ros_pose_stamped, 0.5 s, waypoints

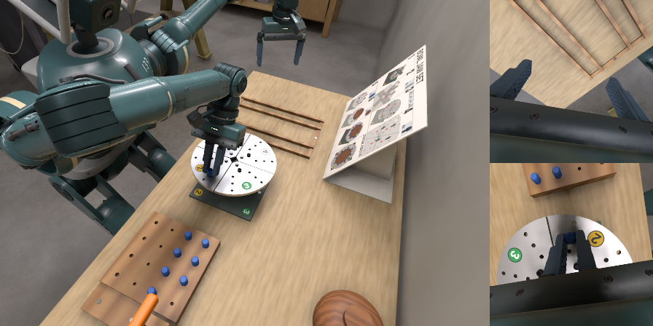R 370 -66 120, 0 -44 -90, -100 0 0, 14. L 380 349 204, 0 1 -100, -84 -54 -1, 106. Base. Camera 592 -429 617, -24 62 -75, 91 41 5
right_pose: {position: {x: 0.3699, y: -0.0658, z: 0.1201}, orientation: {x: 0.687, y: -0.690, z: 0.159, w: 0.160}}
right_gripper: {position: 0.0145}
left_pose: {position: {x: 0.3805, y: 0.3487, z: 0.2035}, orientation: {x: -0.877, y: 0.481, z: 0.001, w: 0.004}}
left_gripper: {position: 0.1062}
base: {forward: 0.0000, left: 0.0000, turn_left: 0.000}

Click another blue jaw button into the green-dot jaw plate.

right_pose: {position: {x: 0.3699, y: -0.0660, z: 0.1202}, orientation: {x: 0.687, y: -0.691, z: 0.163, w: 0.158}}
right_gripper: {position: 0.0255}
left_pose: {position: {x: 0.3807, y: 0.3481, z: 0.2033}, orientation: {x: -0.877, y: 0.481, z: 0.001, w: 0.004}}
base: {forward: -0.0004, left: 0.0002, turn_left: 0.000}
